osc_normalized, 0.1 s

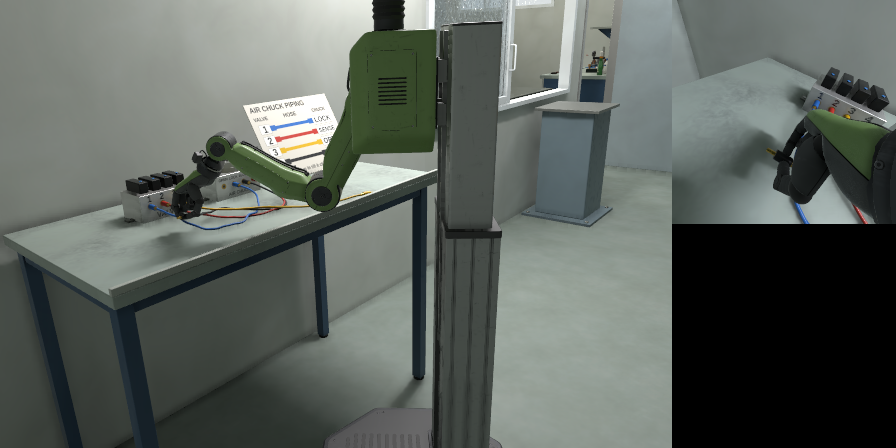R 589 -157 900, 6 30 -95, 89 -45 -9, 3, tips 17 33 107, 18 58 108, 6 45 63, -10 43 56. Base. Camera 57 1187 1343, 9 -94 -32, -100 -8 -4

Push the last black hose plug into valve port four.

[0.001, -0.009, 0.003, 0.011, 0.011, -0.028, 1.00, 0.000, 0.000, 0.000, 0.000, 0.000, 0.000, 0.000, 0.000, 0.000, 0.000, 0.000, 0.000, 0.000, 0.000, 0.000]
